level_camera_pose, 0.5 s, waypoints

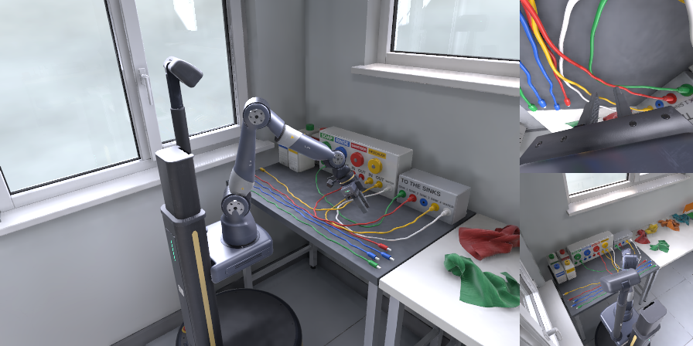R 356 737 1220, 50 83 -23, 40 1 92, 28. Base. Camera 812, -3 42 91, 100 6 0
R589684555550583477540501592028 B500500500

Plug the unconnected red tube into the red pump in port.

R589689521544574449576500565028
